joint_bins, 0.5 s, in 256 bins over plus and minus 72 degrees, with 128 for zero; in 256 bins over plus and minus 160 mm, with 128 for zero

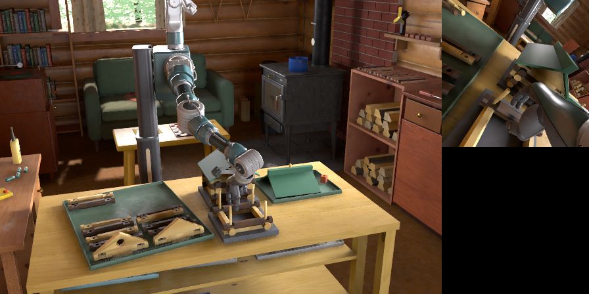R joints 2 74 -4 34 98 -109 -152, 210 -661 53, -2 1 -100, -16 99 1, 31, tips 14 23 124, 24 70 126, 6 70 125, -10 42 60, -21 40 54. Torso joints 732. Base. Camera 9 -2161 810, 10 94 -34, 99 -11 -2

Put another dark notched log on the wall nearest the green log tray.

81 140 161 144 151 129 140 90 128 128 128 128 128 128 128 128 128 128 127 133 129 126 130 127 128 128 128
